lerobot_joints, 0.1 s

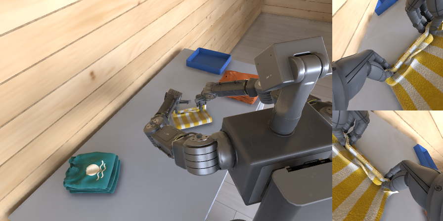R joints 77 1 -114 44 68 -41 57, 661 -2 35, -8 0 -100, 99 11 -8, 0, tips 14 33 105, 18 46 106, 3 44 105, -10 39 102, -23 41 92. L joints 57 21 -65 57 43 -53 27, 666 140 33, -7 1 -100, -98 17 7, 0, tips 14 -34 104, 18 -45 106, 4 -43 104, -11 -38 102, -23 -40 92. Torso joints 763. Base. Camera -308 375 981, 72 -13 -68, -22 -97 -5
{"right_j1.pos": 77.2, "right_j2.pos": 1.0, "right_j3.pos": -113.8, "right_j4.pos": 44.5, "right_j5.pos": 67.9, "right_j6.pos": -41.1, "right_j7.pos": 57.1, "right_grip.pos": 0, "right_thumb_x.pos": 14.1, "right_thumb_y.pos": 33.2, "right_thumb_z.pos": 104.7, "right_index_x.pos": 18.1, "right_index_y.pos": 46.4, "right_index_z.pos": 105.9, "right_middle_x.pos": 3.4, "right_middle_y.pos": 44.4, "right_middle_z.pos": 104.8, "right_ring_x.pos": -10.1, "right_ring_y.pos": 39.0, "right_ring_z.pos": 102.1, "right_little_x.pos": -23.4, "right_little_y.pos": 40.8, "right_little_z.pos": 91.8, "left_j1.pos": 56.6, "left_j2.pos": 20.9, "left_j3.pos": -64.5, "left_j4.pos": 57.3, "left_j5.pos": 43.4, "left_j6.pos": -52.5, "left_j7.pos": 27.0, "left_grip.pos": 0, "left_thumb_x.pos": 14.2, "left_thumb_y.pos": -34.3, "left_thumb_z.pos": 103.7, "left_index_x.pos": 18.4, "left_index_y.pos": -45.1, "left_index_z.pos": 106.1, "left_middle_x.pos": 4.1, "left_middle_y.pos": -42.6, "left_middle_z.pos": 103.9, "left_ring_x.pos": -10.8, "left_ring_y.pos": -38.4, "left_ring_z.pos": 101.7, "left_little_x.pos": -23.3, "left_little_y.pos": -39.7, "left_little_z.pos": 91.7, "t1.pos": 763.0, "forward.pos": 0.0, "left.pos": 0.0, "turn_left.pos": 0.0}

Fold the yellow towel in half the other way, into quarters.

{"right_j1.pos": 77.0, "right_j2.pos": 0.9, "right_j3.pos": -113.8, "right_j4.pos": 44.1, "right_j5.pos": 67.7, "right_j6.pos": -40.9, "right_j7.pos": 57.1, "right_grip.pos": 0, "right_thumb_x.pos": 17.3, "right_thumb_y.pos": 64.7, "right_thumb_z.pos": 87.0, "right_index_x.pos": 16.1, "right_index_y.pos": 27.8, "right_index_z.pos": 97.4, "right_middle_x.pos": 3.5, "right_middle_y.pos": 37.2, "right_middle_z.pos": 100.5, "right_ring_x.pos": -10.1, "right_ring_y.pos": 39.7, "right_ring_z.pos": 102.0, "right_little_x.pos": -23.3, "right_little_y.pos": 41.3, "right_little_z.pos": 91.8, "left_j1.pos": 56.6, "left_j2.pos": 20.7, "left_j3.pos": -64.5, "left_j4.pos": 56.8, "left_j5.pos": 43.2, "left_j6.pos": -52.2, "left_j7.pos": 26.9, "left_grip.pos": 0, "left_thumb_x.pos": 17.6, "left_thumb_y.pos": -62.8, "left_thumb_z.pos": 87.3, "left_index_x.pos": 15.7, "left_index_y.pos": -26.2, "left_index_z.pos": 96.4, "left_middle_x.pos": 4.1, "left_middle_y.pos": -35.6, "left_middle_z.pos": 100.8, "left_ring_x.pos": -10.8, "left_ring_y.pos": -39.1, "left_ring_z.pos": 102.6, "left_little_x.pos": -23.3, "left_little_y.pos": -39.7, "left_little_z.pos": 91.7, "t1.pos": 762.9, "forward.pos": 0.0, "left.pos": 0.0, "turn_left.pos": 0.0}
